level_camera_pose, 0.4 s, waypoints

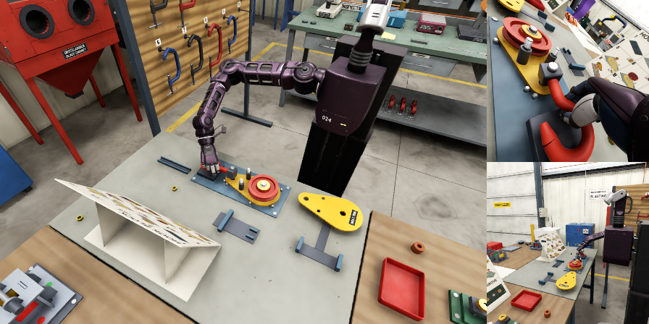R -98 751 693, 9 99 -5, 20 -7 -98, 1, tips 12 32 102, 20 46 103, 5 45 101, -8 37 47, -19 35 42. Base. Camera 787, 1 71 71, 100 -2 0
R475688423509599495520493402001t500500500i500500500m500500500r500500500l500500500 B500500500

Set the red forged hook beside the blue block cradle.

R476687424509599494520493402000t499504498i498494497m500499500
